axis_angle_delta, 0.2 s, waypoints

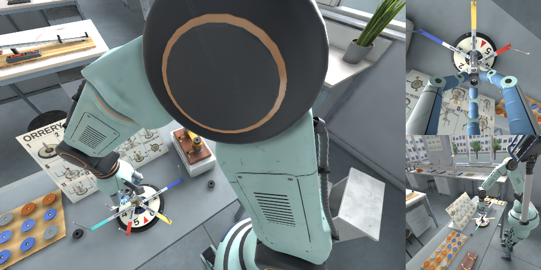R 333 255 1009, 1 1 -100, 3 100 1, 23, tips 0 -18 146, 17 11 146, -18 11 146. Base. Camera 34 168 1541, 52 -34 -78, -55 -84 0

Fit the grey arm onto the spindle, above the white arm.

position: 0.0 0.0 -2.1; rotation: 0.57 -0.69 -0.45 0.1; gripper: 0.8; thumb: 0.0 1.6 -0.8; index: -2.5 -1.1 -1.4; middle: 2.5 -1.3 -1.5
